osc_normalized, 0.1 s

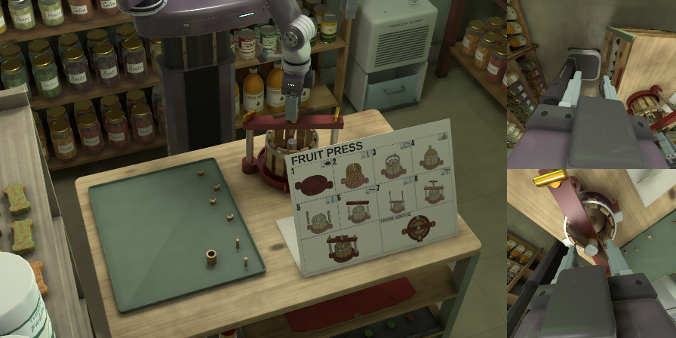R 423 104 1097, 0 0 -100, 83 -56 0, 54. L 92 408 1132, 0 -1 -100, 99 -14 1, 38. Base. Camera 1646 -447 2173, -68 25 -69, 34 94 1

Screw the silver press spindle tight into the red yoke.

[-0.037, -0.028, 0.042, 0.000, 0.000, 0.000, -0.15, 0.000, 0.000, 0.000, 0.000, 0.000, 0.000, 0.20, 0.000, 0.000, 0.000]
